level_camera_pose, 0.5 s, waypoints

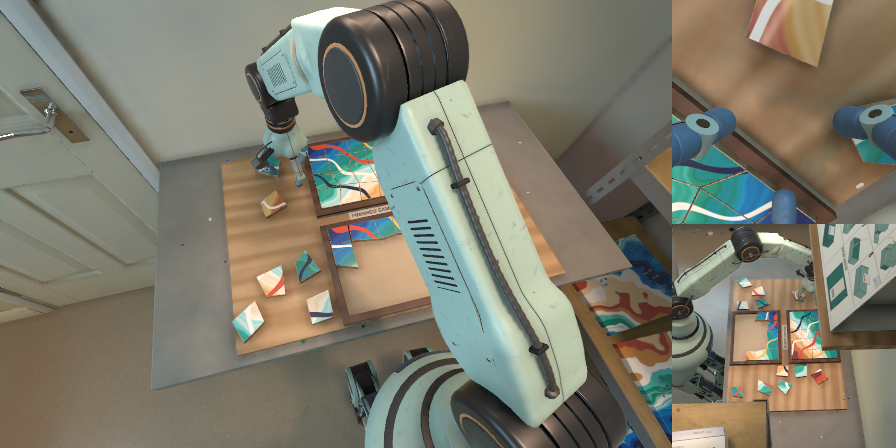R -111 617 496, 1 100 -1, -48 2 88, 70, tips 0 -43 145, 37 22 145, -37 21 145. Base. Camera 685, 0 87 49, 100 0 0
R472654374501600499452502588070t500500500i500500500m500500500 B500500500

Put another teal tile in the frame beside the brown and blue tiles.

R460659385500600500412500548069
